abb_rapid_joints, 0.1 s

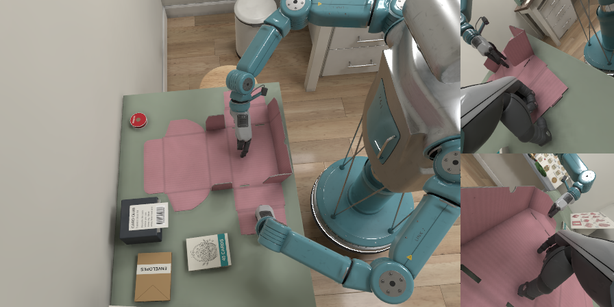R joints 96 23 -106 74 118 -42 -59, 567 -41 16, 15 1 -99, -3 100 0, 52, tips 15 0 124, 14 91 125, 6 44 73. L joints 65 50 -61 88 89 -68 -63, 528 249 -8, 14 14 -98, -3 99 14, 4, tips 16 -20 106, 20 -33 76, 6 -44 74. Torso joints 246. Base. Camera 603 563 1143, 0 -45 -89, -100 8 -4
T_ROB_R: MoveAbsJ [96.0,23.5,-105.6,74.3,118.4,-41.5,-59.3], vmax, fine, tool0;
T_ROB_R: g_MoveTo 52.2;
T_ROB_R: Set_thumb [14.8,0.3,123.9];
T_ROB_R: Set_index [14.1,91.4,124.9];
T_ROB_R: Set_middle [6.4,43.5,72.8];
T_ROB_L: MoveAbsJ [65.0,49.8,-61.3,88.4,89.3,-67.8,-62.6], vmax, fine, tool0;
T_ROB_L: g_MoveTo 3.6;
T_ROB_L: Set_thumb [16.0,-19.8,106.1];
T_ROB_L: Set_index [19.7,-33.2,76.2];
T_ROB_L: Set_middle [6.1,-43.6,74.4];
Set_torso [246.0];
Set_base [0.0,0.0,0.0];

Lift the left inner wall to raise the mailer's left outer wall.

T_ROB_R: MoveAbsJ [94.1,23.0,-105.4,72.4,118.8,-41.7,-61.5], vmax, fine, tool0;
T_ROB_R: g_MoveTo 49.0;
T_ROB_R: Set_thumb [14.7,3.5,124.3];
T_ROB_R: Set_index [14.9,90.2,125.3];
T_ROB_R: Set_middle [6.4,43.6,72.9];
T_ROB_L: MoveAbsJ [65.1,48.6,-61.6,87.9,88.5,-67.6,-61.9], vmax, fine, tool0;
T_ROB_L: g_MoveTo 3.5;
T_ROB_L: Set_thumb [16.6,-20.5,106.2];
T_ROB_L: Set_index [19.6,-32.8,75.7];
T_ROB_L: Set_middle [6.1,-43.7,75.0];
Set_torso [245.1];
